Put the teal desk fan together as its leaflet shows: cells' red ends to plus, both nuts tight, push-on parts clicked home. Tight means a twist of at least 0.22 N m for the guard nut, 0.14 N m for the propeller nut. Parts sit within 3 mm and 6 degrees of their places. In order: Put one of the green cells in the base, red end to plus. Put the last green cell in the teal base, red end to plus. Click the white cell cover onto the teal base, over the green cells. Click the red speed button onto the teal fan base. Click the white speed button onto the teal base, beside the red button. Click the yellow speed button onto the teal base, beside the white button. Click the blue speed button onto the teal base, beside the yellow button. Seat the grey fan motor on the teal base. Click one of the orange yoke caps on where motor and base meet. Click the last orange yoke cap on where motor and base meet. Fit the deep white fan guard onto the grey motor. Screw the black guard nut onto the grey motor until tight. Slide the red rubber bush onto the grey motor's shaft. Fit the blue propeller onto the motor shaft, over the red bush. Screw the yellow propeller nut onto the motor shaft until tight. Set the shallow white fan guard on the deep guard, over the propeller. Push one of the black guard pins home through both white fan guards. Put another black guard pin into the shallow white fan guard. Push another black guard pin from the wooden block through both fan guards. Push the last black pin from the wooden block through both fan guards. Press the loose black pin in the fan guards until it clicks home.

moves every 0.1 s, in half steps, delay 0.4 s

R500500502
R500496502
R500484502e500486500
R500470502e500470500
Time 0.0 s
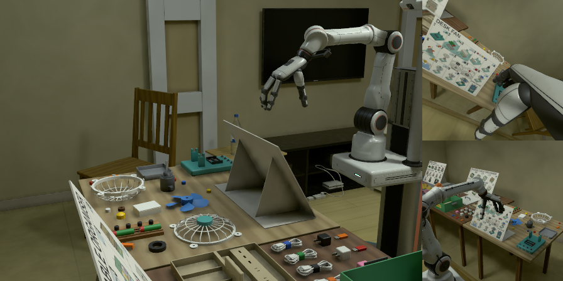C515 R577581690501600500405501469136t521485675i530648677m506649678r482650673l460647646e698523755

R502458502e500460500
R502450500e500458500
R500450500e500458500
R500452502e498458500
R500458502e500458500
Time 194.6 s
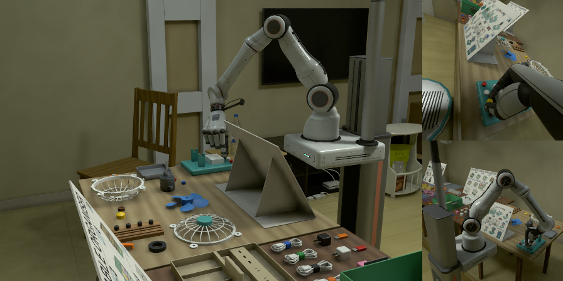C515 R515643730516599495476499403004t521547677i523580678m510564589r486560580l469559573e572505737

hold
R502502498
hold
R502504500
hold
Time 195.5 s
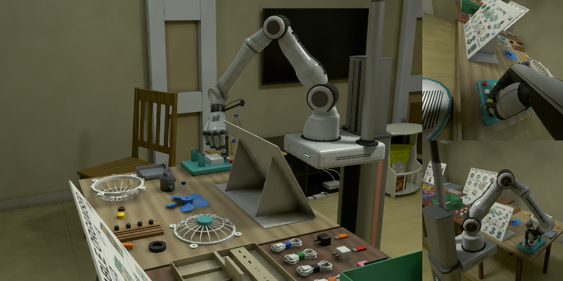C515 R515645730515599495476499403004t521547677i523580678m510564589r486560580l469559573e572505738

R502508498t503518495i503484495r500501499
R502510500i503484494
R502514500
R502514498t501518494
R502514498
hold
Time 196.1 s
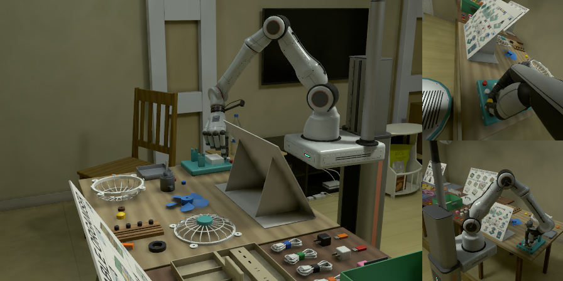C515 R515645730515599495476499403003t522547677i523580678m510564589r486560580l469559573e572506738

hold
R502514500
hold
hold
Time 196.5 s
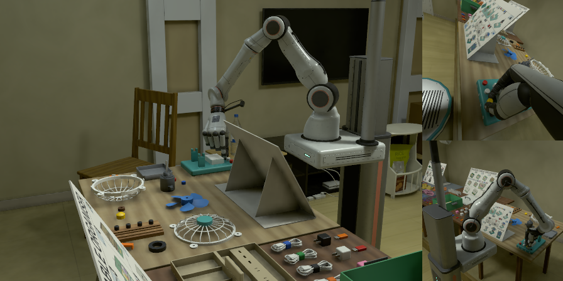C515 R515645730515599496476500403003t522547676i523580678m510564589r486561580l469559573e571506738

R502508498
R502502498
R502498500
R502494500
R502494500
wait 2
Rt501516496i502485495
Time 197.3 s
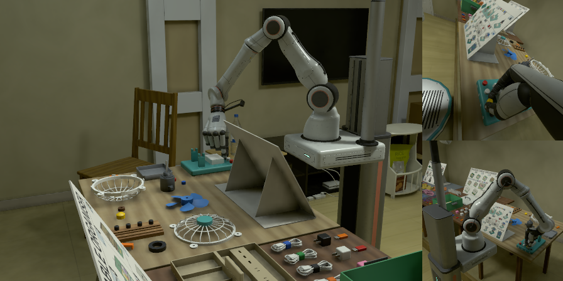C515 R515645730515599496476499403003t522548676i523580678m510564589r486561580l469559573e572506738

Rt501510497i501491497m500499501
Rt500504499i500496499m500499503r500499502l501499502
Rt500503499i500497499
Rt500501500i500499500m500501500r500500501l500500501
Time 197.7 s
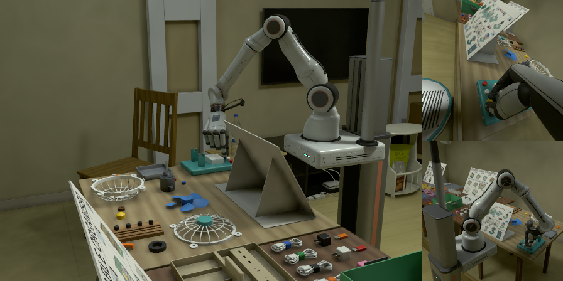C515 R515644730515599495476499403000t522550676i524579677m510564589r486561580l469559573e572505738

Rt500501500i501500500m500501498r500501498l500501499
Rt500499500i500501500
Rt500499500
Rt500498500i499502500
Rt500494500i499507500m500499502r500499502l500499501
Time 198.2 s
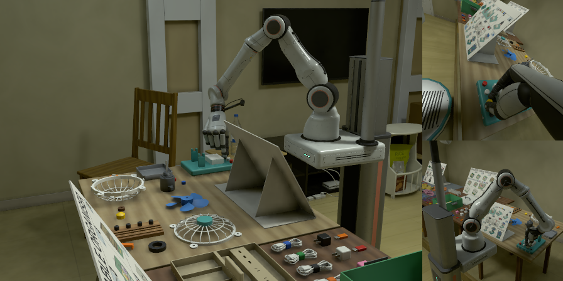C515 R515644730515599495476499403001t522549676i523580678m510564591r486560582l469558574e572505738

Rt499490500i498513500m500497505r500500505l500499502
Rm499499505r500498505l501496505
Rt499497500i499506500m499499509r500496506l501498508
Rt500501500i500501500m499500508r500496506
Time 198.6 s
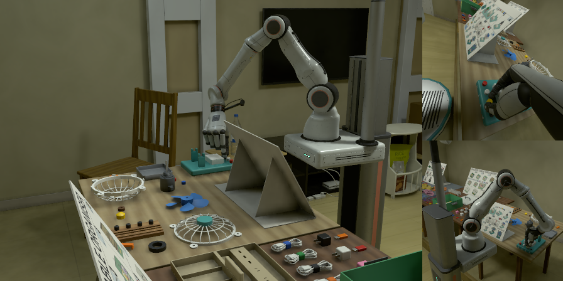C515 R515644730515599495476499403006t522546676i523583678m510564590r486560580l469559573e572505738

Rm500501506l501500505
Rm500500503r500500503
Rm500500503r500500502l500500502
Rm500500503r500501502l500500502
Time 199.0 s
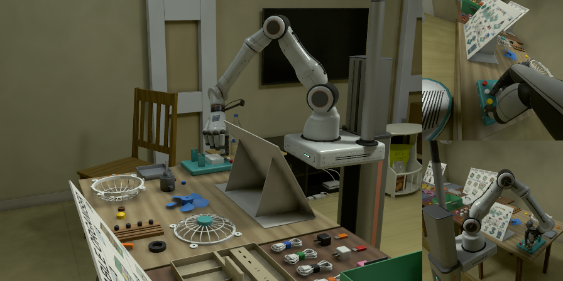C515 R515644730515599495476499403018t521539676i521594678m509562598r486557587l469556580e572505738

Rm500500503r500501502
hold
R502496498t500497500i499503500r500501501
R502488498
R500478498500502500500t500497500i500502500
R489466491500510500500
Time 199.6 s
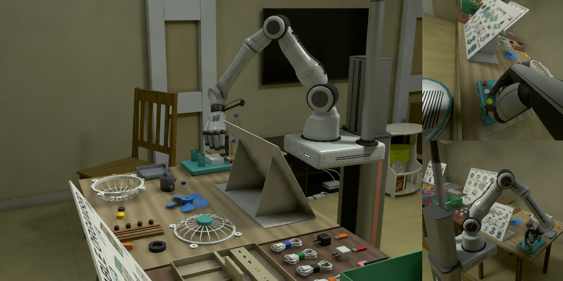C515 R515644730515599495476499403017t521540676i522594678m509561605r486557593l470556585e572505738

R477454482502520502500
R462438471502532502500
R451424460500542502500
R443416456502548504500
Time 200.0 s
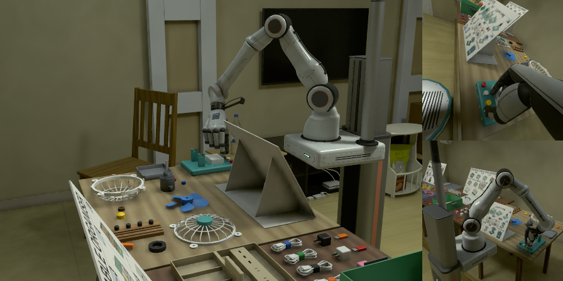C515 R515641730515599495475499403021t521537676i522596678m509562606r486557593l470556585e573504737

R439412453502550504500
R439412451502552506500
R437414451502554506500
R444428450502552506500
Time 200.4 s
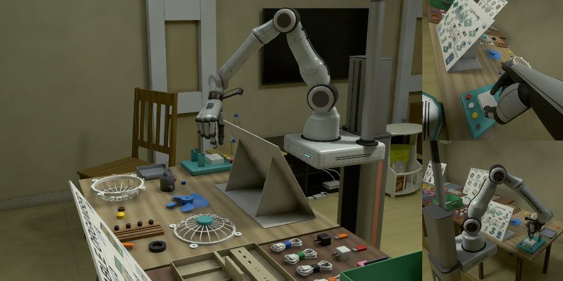C515 R505627723513599493450500413021t521536676i522596678m509562606r486557593l470556585e581498731

R449446452502552504500
R457464459504548504500
R466480465504540506500
R474492470502534504500
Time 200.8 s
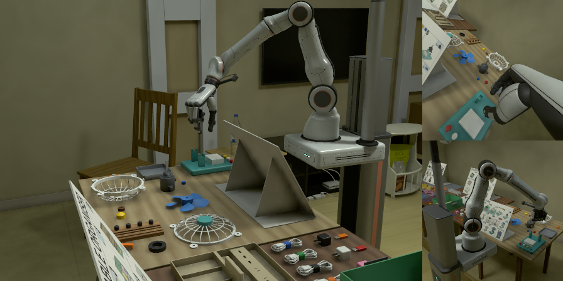C515 R491609713508599490421501439021t521536676i522596678m509562606r486557593l470556585e594492723

R476496472502532504500
R478494474504530504500
R484496475504528502500
R488498477502526502500
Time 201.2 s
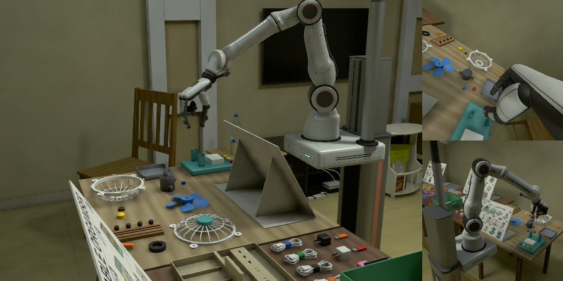C515 R483603704504599490405501468021t521536676i522596678m509562606r486557593l470556585e601490718

R490498479502524502500
R490498479504524502500
R490498479504524502500
R492500479502526500500
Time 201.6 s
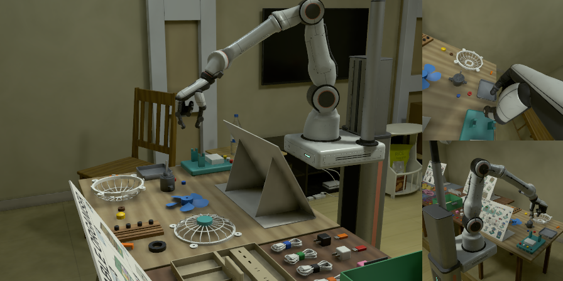C515 R478602698501600491400500493021t521536676i522596678m509562606r486557593l470556585e602490715

R496500480502528500500
R496500478502530500500
R496504476502534500500
R498516470504540500500
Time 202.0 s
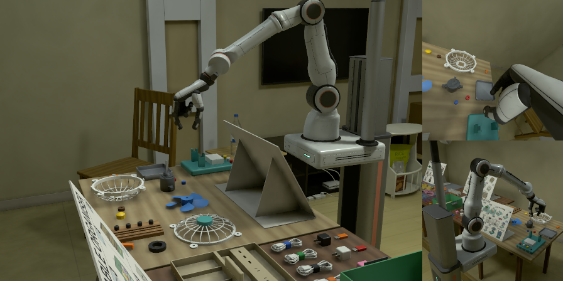C515 R475602694499600493400500509021t521536676i522596678m509562606r486557593l470556585e601490714

R501528464504548500500
R505550458504554498500
R511576457504560498500
R515598455504564496500
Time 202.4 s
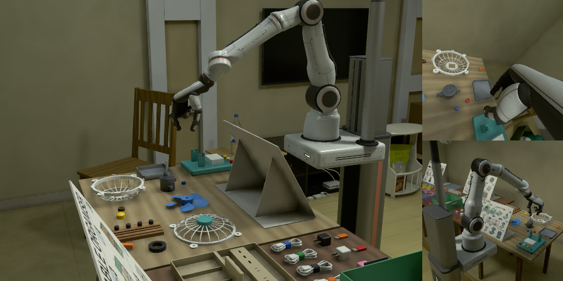C515 R474603689498600494405500533021t521536676i522596678m509562606r486557593l470556585e599491711

R517608455502564496500
R519604459502558496500
R519594463502550496500
R516570473500538496500
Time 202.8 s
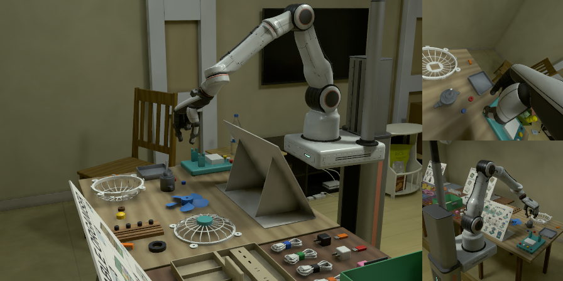C515 R476616680497600498427499568021t521536676i522596678m509562606r486557593l470556585e588496702

R511544485500526498500
R504520494500514498500
R504508498498504498500
hold
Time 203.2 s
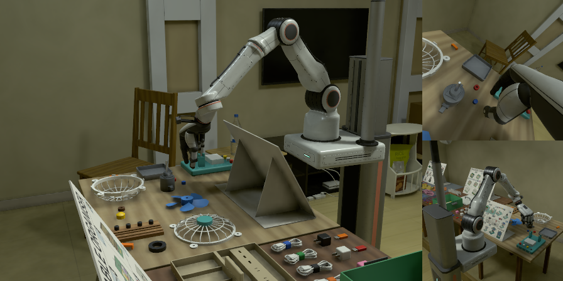C515 R480639671499600501464499593021t521536676i522596678m509562606r486557593l470556585e568512684

hold
hold
R500498502
hold
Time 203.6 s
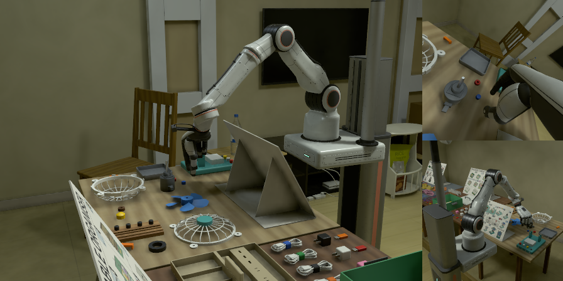C515 R480642670500600501469499595021t521536676i522596678m509562606r486557593l470556585e566514683

R496502504
R488510503
R476524504
R462534505
R465540505
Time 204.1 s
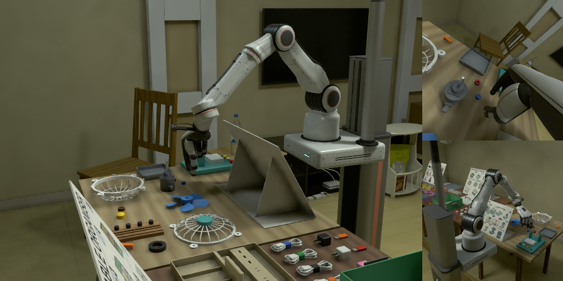C515 R480642670500600501469499595021t521536676i522596678m509562606r486557593l470556585e566514683

R482534503500500502500
R496526502
R500514500
R500506500
